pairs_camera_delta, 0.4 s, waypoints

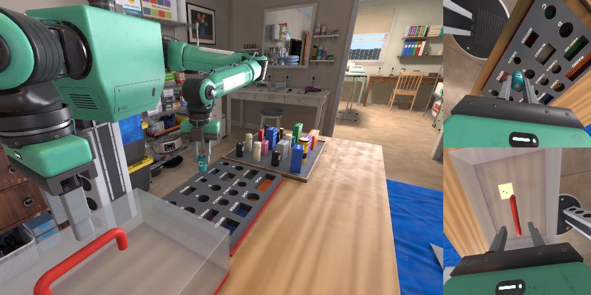R -200 98 286, 2 92 39, -85 -20 50, 46. L -62 36 672, 1 92 39, 99 5 -15, 25. Camera 608, -1 -92 -39

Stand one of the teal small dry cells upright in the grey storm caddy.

R: position x=+0 y=+0 z=+0 | L: position x=-67 y=+59 z=-76 rotation rx=-0.3 ry=+18.0 rz=+7.6 grip=-4
